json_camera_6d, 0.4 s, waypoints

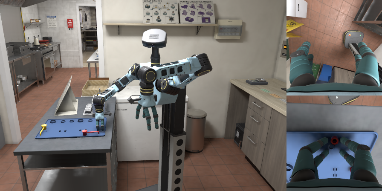R -327 248 1806, 0 95 31, 11 31 -94, 28, tips 18 -22 131, 19 22 131, -19 22 131, -19 -22 131. L 15 118 1095, -1 95 31, -42 -29 86, 112, tips 19 66 131, 19 -66 131, -19 -66 131, -19 66 131. Base. Camera 820, 1 -95 -31
{"right": {"position": [-0.327, 0.248, 1.806], "rotation": [0.994, -0.030, 0.109, 0.113, 0.308, -0.945], "gripper": 0.028, "thumb": [0.018, -0.022, 0.131], "index": [0.019, 0.022, 0.131], "middle": [-0.019, 0.022, 0.131], "ring": [-0.019, -0.022, 0.131]}, "left": {"position": [0.015, 0.118, 1.095], "rotation": [-0.907, 0.127, -0.403, -0.422, -0.287, 0.860], "gripper": 0.112, "thumb": [0.019, 0.066, 0.131], "index": [0.019, -0.066, 0.131], "middle": [-0.019, -0.066, 0.131], "ring": [-0.019, 0.066, 0.131]}, "base": [0.000, 0.000, 0.000]}

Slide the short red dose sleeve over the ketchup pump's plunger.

{"right": {"position": [-0.327, 0.248, 1.806], "rotation": [0.994, -0.029, 0.109, 0.112, 0.308, -0.945], "gripper": 0.014, "thumb": [0.018, -0.012, 0.131], "index": [0.019, 0.016, 0.131], "middle": [-0.019, 0.012, 0.131], "ring": [-0.019, -0.017, 0.131]}, "left": {"position": [0.015, 0.118, 1.095], "rotation": [-0.906, 0.127, -0.403, -0.422, -0.286, 0.860], "gripper": 0.112, "thumb": [0.019, 0.066, 0.131], "index": [0.019, -0.066, 0.131], "middle": [-0.019, -0.066, 0.131], "ring": [-0.019, 0.066, 0.131]}, "base": [0.000, 0.000, 0.000]}
